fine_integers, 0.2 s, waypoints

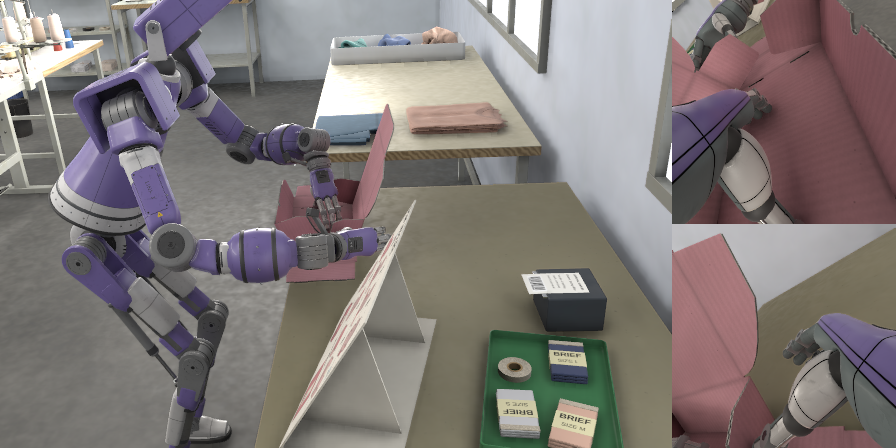R 562 -147 855, -3 94 -35, 100 4 0, 91, tips 14 -6 125, 21 100 125, 4 100 125, -12 101 121. L 450 56 797, 2 -2 -100, -30 95 -2, 96, tips 15 37 106, 21 -129 107, 4 -130 108, -13 -131 105. Base. Camera 627 -1618 1579, -8 90 -43, 100 6 -5
56169,-14701,85538,-14330,-14937,-9980,9104,1449,-604,12454,2112,9970,12525,420,10030,12508,-1246,10079,12140,44976,5612,79684,-4720,30925,-329,9600,1506,3682,10553,2068,-12931,10724,404,-13039,10776,-1253,-13068,10462,0,0,0

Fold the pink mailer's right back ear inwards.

55656,-11710,86120,-13731,-14707,-10131,9325,1558,-825,12455,2117,9973,12523,424,10044,12508,-1250,10062,12143,44610,5801,78523,-4604,31104,-48,9600,1594,3501,10727,2148,-12903,10746,680,-12362,11223,-1242,-13016,10425,-5,-15,0
